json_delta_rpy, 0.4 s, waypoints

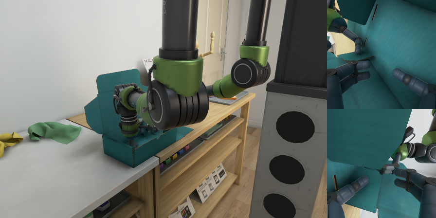R 435 -83 70, 17 98 -8, -31 13 94, 51, tips 0 -35 135, 12 33 136, -12 33 135. L 431 -16 24, 31 -60 -74, -33 66 -67, 42, tips 0 30 129, 12 -29 131, -12 -29 130. Base. Camera -161 576 436, 58 -75 -32, -79 -61 -1

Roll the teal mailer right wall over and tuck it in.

{"right": {"position": {"x": -23.4, "y": -53.2, "z": 0.5}, "rotation": {"roll": -6.4, "pitch": 10.1, "yaw": 1.0}, "grip": 0.20, "thumb": {"thumb_x": 0.0, "thumb_y": 17.5, "thumb_z": -10.4}, "index": {"index_x": 0.0, "index_y": -12.0, "index_z": -7.1}, "middle": {"middle_x": 0.0, "middle_y": -12.1, "middle_z": -7.2}}, "left": {"position": {"x": -1.9, "y": 1.6, "z": -10.7}, "rotation": {"roll": -0.7, "pitch": -0.2, "yaw": -0.3}, "grip": 0.47, "thumb": {"thumb_x": 0.0, "thumb_y": 21.3, "thumb_z": 5.0}, "index": {"index_x": 0.0, "index_y": -0.3, "index_z": 0.1}, "middle": {"middle_x": 0.0, "middle_y": -0.1, "middle_z": -0.1}}, "base": {"forward": 0.1, "left": 0.0, "turn_left": 0.0}}
